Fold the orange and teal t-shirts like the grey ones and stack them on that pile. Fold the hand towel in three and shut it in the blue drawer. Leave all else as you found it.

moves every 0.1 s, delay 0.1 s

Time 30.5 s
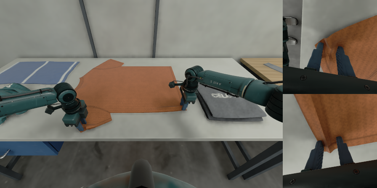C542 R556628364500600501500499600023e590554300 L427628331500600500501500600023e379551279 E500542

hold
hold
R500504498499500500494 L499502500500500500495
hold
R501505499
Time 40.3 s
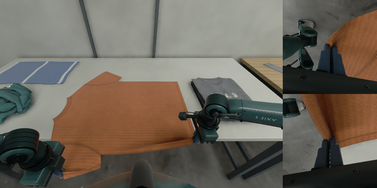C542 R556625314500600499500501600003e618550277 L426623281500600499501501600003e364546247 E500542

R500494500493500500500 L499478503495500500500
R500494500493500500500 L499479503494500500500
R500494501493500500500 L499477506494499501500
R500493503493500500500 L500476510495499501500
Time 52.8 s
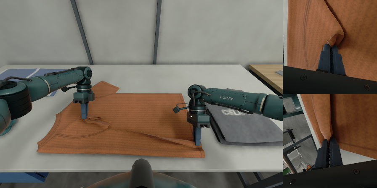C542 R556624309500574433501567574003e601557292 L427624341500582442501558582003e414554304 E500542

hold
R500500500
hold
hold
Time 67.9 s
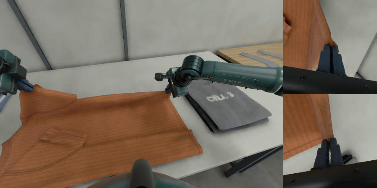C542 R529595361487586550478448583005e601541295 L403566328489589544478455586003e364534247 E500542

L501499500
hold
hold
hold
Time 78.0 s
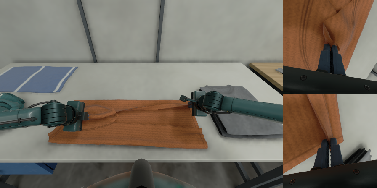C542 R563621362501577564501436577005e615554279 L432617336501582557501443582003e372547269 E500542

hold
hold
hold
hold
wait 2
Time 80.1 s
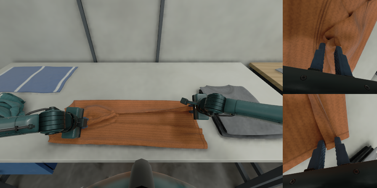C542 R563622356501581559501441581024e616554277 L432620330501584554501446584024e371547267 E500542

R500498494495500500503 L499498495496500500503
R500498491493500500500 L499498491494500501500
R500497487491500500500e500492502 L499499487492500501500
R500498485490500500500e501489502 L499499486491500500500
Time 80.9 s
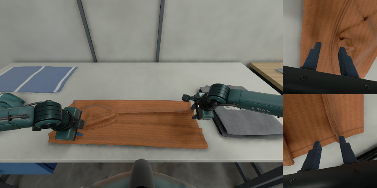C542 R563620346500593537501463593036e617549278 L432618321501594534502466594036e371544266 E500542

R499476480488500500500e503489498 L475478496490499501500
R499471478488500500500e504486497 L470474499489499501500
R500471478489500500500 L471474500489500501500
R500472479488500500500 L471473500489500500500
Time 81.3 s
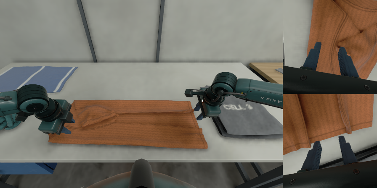C542 R563610337500598521502479598036e618544277 L422609319500598519501481598036e368540261 E500542

R499471479488500500500 L471473498489500500500
R499471478488500500500 L471473499489500501500
R500473480489500500500 L472475499490499501500
R500483488493500500500 L483484499494499500500
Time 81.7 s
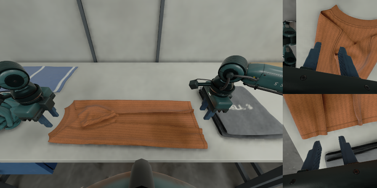C542 R562598328500600504502496600036e619539276 L410597319500600504502496600036e367537257 E500542

R500494496497500500500 L494494500
hold
hold
hold
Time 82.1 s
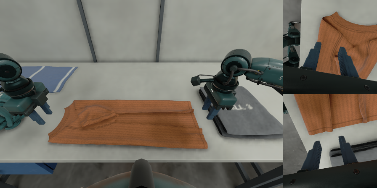C542 R562595326500600500502500600036e619538276 L407594318501600500502500600036e366536256 E500542

hold
L500501500
L500502500
hold
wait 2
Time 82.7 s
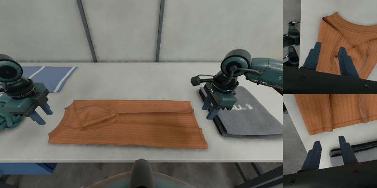C542 R562595326500600500502500600036e619538276 L407595318501600500501500600036e366536256 E500542

R499509520505500500500
R498517541510500500500
R498521550511500500500
R497521550512500500500 L500500500
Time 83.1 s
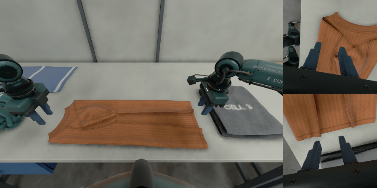C542 R562599337500600509502491600036e617540279 L407595318501600500501500600036e366536256 E500542

R498521550512500500500e484507518
R498521550513500500500
R498519551513500500500
R498520547512500500500
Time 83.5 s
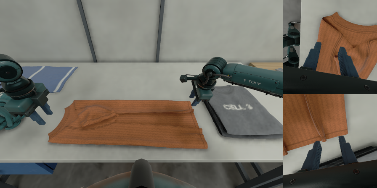C542 R561608358500597526501474597036e610543287 L407595318501600500501500600036e366536256 E500542

R499521530508500500500
R500523510
R500523501
R500521499
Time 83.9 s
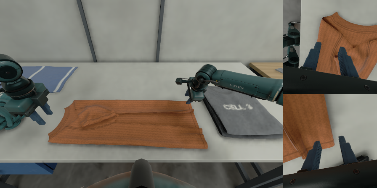C542 R560618368500594534501466594036e604549291 L407595318501600500501500600036e366536256 E500542

R499513492
R499505485
R499501481
R500501480
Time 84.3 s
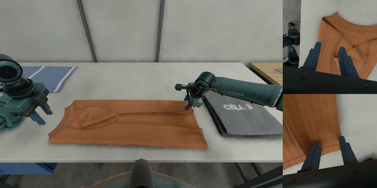C542 R560622364500594534501466594036e605551290 L407595318501600500501500600036e366536256 E500542

R499501480
R499500481
R499500481
R499500481
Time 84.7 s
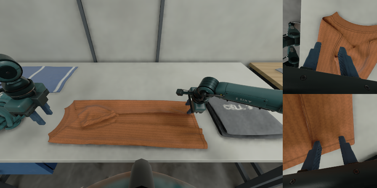C542 R560622356500594534501466594036e610551286 L407595318501600500501500600036e366536256 E500542

R499501480
R498501481
R498500481
R499498480499500500500e507494493
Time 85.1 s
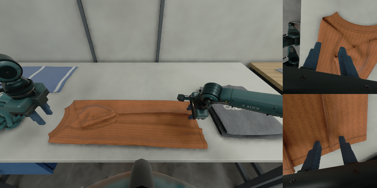C542 R559623347500594534501466594036e613551282 L407595318501600500501500600036e366536256 E500542

R500487477493500500500e506489495
R500475475487500500500
R500469474485500500500
R499468473484500500500
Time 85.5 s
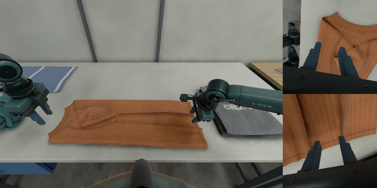C542 R559615337500597523502477597036e616547279 L407595318501600500501500600036e366536256 E500542

R500468473484500500500
R500470475484499500500
R500481484490499500500
R499493494496500500500
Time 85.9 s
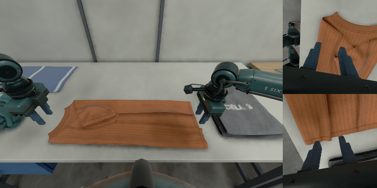C542 R559603327500600502501498600036e617541279 L407595318501600500501500600036e366536256 E500542

hold
R500499501
hold
B502497500
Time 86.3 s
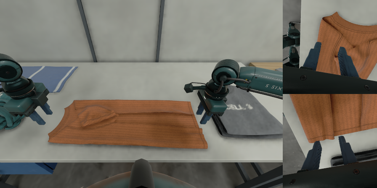C542 R559602326500600500502500600036e617541279 L407595318501600500501500600036e366536256 E500542

B505490499
B509483499
B512477498
B514473498
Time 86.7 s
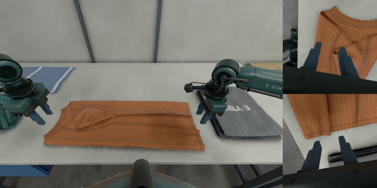C542 R559602326500600500502500600036e616541278 L407595318501600501501499600036e365536255 E500542

B516469498
B517466498
B518465497
B517466497
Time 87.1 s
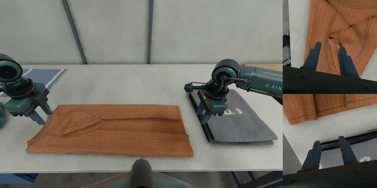C542 R559602326500600500502500600036e615541278 L407595318501600500501500600036e364536255 E500542

B516468498
B515472498
B513476498
B509482499
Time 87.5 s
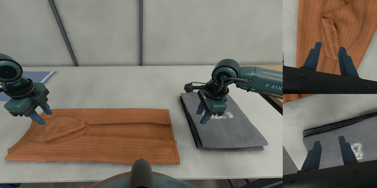C542 R559602326500600500502500600036e615541278 L407595318501600500501500600036e365536255 E500542

B506488499
hold
R499500500
hold
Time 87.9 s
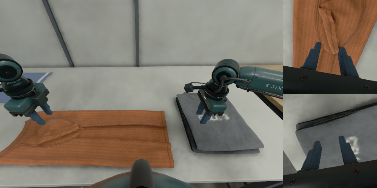C542 R559602326500600500502500600036e617541279 L407595318501600500501500600036e366536256 E500542

hold
hold
R494500494500493500500 L517501507500493500500
R488500488500485500500 L533502514500485500500
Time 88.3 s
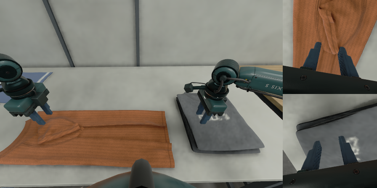C542 R558602326500600500501500600036e617541279 L408595319501600500500500600036e366536256 E500542

R487501485500482500500 L540503518500482500500
R487501485500482500500 L539503518501482500500
R486500485500482500500 L539503517501482500500
R486500485500482500497 L539503517501482500500e522495533
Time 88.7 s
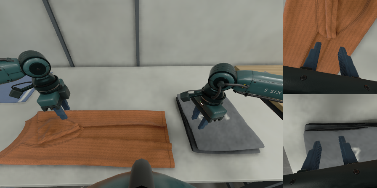C542 R552602320500600500474500597036e616541280 L424596326500600500474500597036e372535270 E500542

R486500485500483500500e496498505 L539503517501483499500
R486500485500483500500 L539502517501483499497
R486500486500482500500 L539502516501482500500
R486501485499482500500 L539503516500482500500
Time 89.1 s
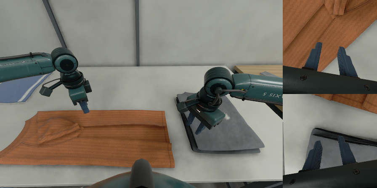C542 R546602313500600501450500587033e615540282 L441597334500600500450500587033e383533285 E500542

R487500486500483500500 L539503517501482499500
R487500486500483500500 L539503517501482499500
R486500485500482500500 L539502517501483500500
R486500485500482500500 L539503517501483500500
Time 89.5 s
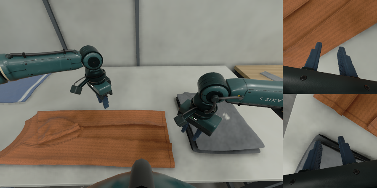C542 R540602306500600500426500568033e611541286 L460598342500600500426500568033e400534299 E500542

R486501485500482500500 L539503516501483500500
R487501486499483500500 L539503515501483499500
R487504489499484501500 L541506510501484499500e537503514
R487508493500485501500 L542511503501485499500e537504512
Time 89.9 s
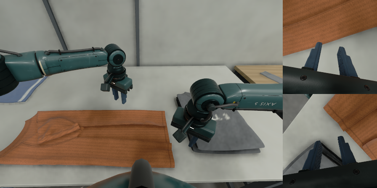C542 R534602301500600500413500549033e608542288 L475600348500600500413500549033e413536305 E500542

R487511495500486500500 L543513500501486500500e537504509
R487511495500487500500 L543513499501486500500
R487510495500486500500 L543512499501487499500
R488510494500486500500 L542512499501487499500
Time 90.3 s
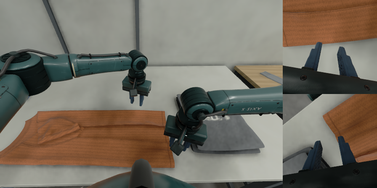C542 R529607299500600500405500530033e604544292 L494605348499600500404500530033e429538309 E500542

R488510495500486500500 L542512500501486499500
R488510495500486501500 L543512499500486499500
R487510495500486501500 L543513499500486499500e546508495
R488510495500488500500 L540511499501487500500
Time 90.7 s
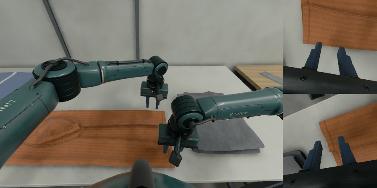C542 R524612296500600500400500509033e599547296 L512611348500600499400500509033e447543310 E500542

R492506497500493500500 L525507499
L508502500501498500500
L500500501
R500500500500500500500 L500500500500500499500
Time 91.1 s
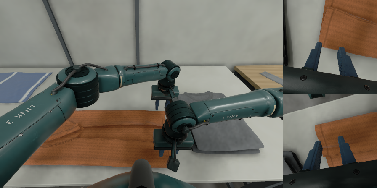C542 R521614295500600500400500500033e595549298 L521614348499600500400499500033e460546307 E500542

R500503500500500500505 L500503500500500499505
R499519499 L498519500
R498533499 L496533499
R499529499 L498529500
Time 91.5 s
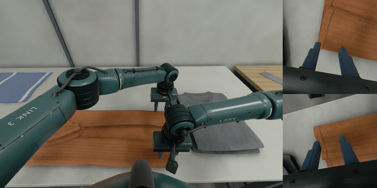C542 R521619295500600500400500500038e595550298 L520619348500600500400500499038e459547307 E500542

R500515500 L499515500
R500508500 L500508500
R500507500 L500507500
R500505500 L500505500
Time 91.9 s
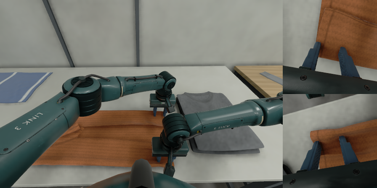C542 R520626295500600500400500500038e594555298 L520626348500600500400500499038e460552306 E500542

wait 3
R500503500 L500502500
hold
L500502500
hold
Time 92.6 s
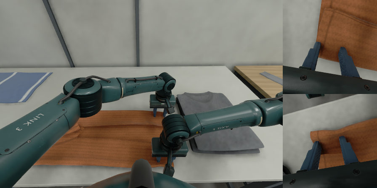C542 R520627295500600500400500500038e593556298 L520627348500600500400500499038e461553306 E500542

hold
R499504500500500500494 L499502500500500500494
R498504500500500500490 L498502500500500500490
R498503500 L497502501
R498503500499500501490 L497502501499500501493
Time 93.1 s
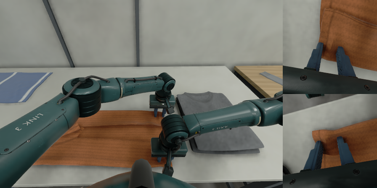C542 R520627295501600501400501500028e593556298 L519627347501600500400501499028e460553306 E500542

R498503500 L497502500
R498503500500500500496 L497502500500500501495
R498503500 L497502500
R498504500500500500494 L497502500500500500494
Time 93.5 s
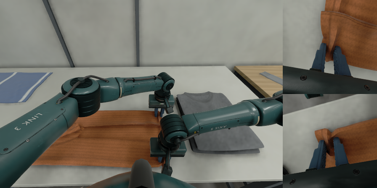C542 R519627295500600500400500499016e592556299 L518627348500600500400500499016e459553306 E500542

R498503499 L497502500
R498503499499500500496 L497502501500500500496
R497504500 L497502501
L496502501
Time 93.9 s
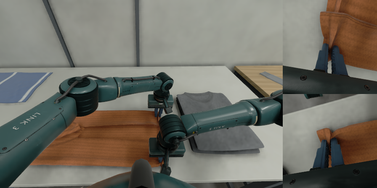C542 R518627295500600500400500499007e591556299 L517627348501600500400501500009e458553307 E500542

R498503500
R498503499 L497502500
R498503499 L498502500
hold
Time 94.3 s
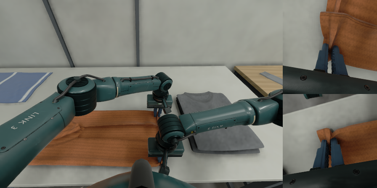C542 R517627295501600500400501499007e590556300 L516627347501600500400501499009e457553307 E500542

hold
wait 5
R496492500 L497490500e496491503
R492480500 L493479500e488484505
R485473500500500499500e484485511 L485472501500500499500e476482506
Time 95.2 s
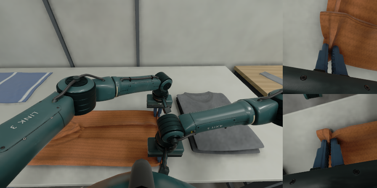C542 R516625295500600500400500499006e589556300 L516626347500600500400500499008e456552307 E500542

R480472499500500497500 L480472500500500497500e468484506
R476473500500500496500 L476473501500500496500e466484505
R476473500500500496500 L476474500499500496500
R476473500500500496500 L476473500499500496500
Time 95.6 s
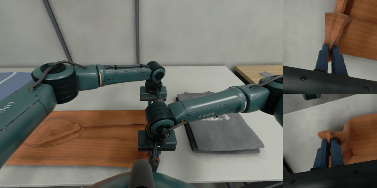C542 R508614295504600500400504499006e580550305 L508614347504600501400504500008e443544310 E500542

R476474499500500496500 L476475500499500497500
R477476500500500496500 L476476500500500497500
R477478500500500497500 L477478500500500497500
R477478500500500497500 L477478500500500497500
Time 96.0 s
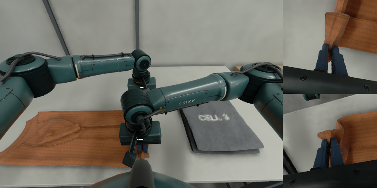C542 R498603295510600500400510500006e566544309 L498603347509600500400509500008e429540309 E500542

R477478500500500497500 L477479500499500497500
R477478500500500497495 L477479500499500497500
R477479500500500497500 L477479500500500497500e476488492
R477479500500500497500e471476497 L477478500500500497500
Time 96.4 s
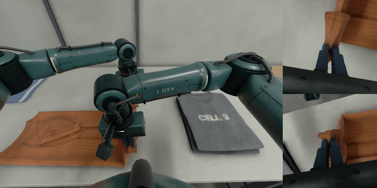C542 R488593295514599500401514500005e554538310 L488593347514599500401514500008e418536307 E500542

R477478500500500497500e471471495 L477478500499500497500
R477478500500500496500e471473493 L477478500499500496500
R479481499500500497500e473474491 L478480500500500497500
R487488500e484483494 L486488500500500498500
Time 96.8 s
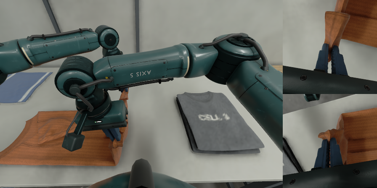C542 R478583295519598500402519500004e541527308 L478583347519598500402519500008e408531303 E500542

Re496494498
R500500500500500500500
hold
hold
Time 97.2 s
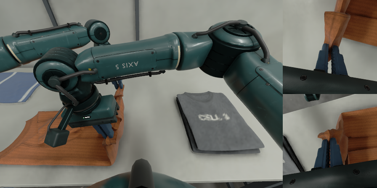C542 R474580295520598500402520500004e537523307 L474580347521598500402521500008e405530301 E500542

hold
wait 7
R501500500
B500501500
R502500500 L502500500
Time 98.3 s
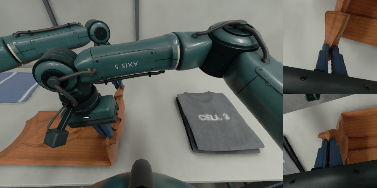C542 R475580295520598500402520500004e537523307 L474580347521598500402521500008e405530301 E500542

R502500500 L503500500 B500502500
R503500500 L504500500 B500504500
R504500500 L504500500 B500505500
R505500500 L504500500 B500506500
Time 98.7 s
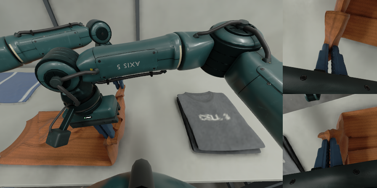C542 R475580295520598500402520500004e538523307 L475580347521598500402521500008e406530302 E500542

R507500500 L506500500 B500506500
R508500500 L508500500 B500507500
R508500500 L508500500 B500508500
R508500500 L508500500 B500509500
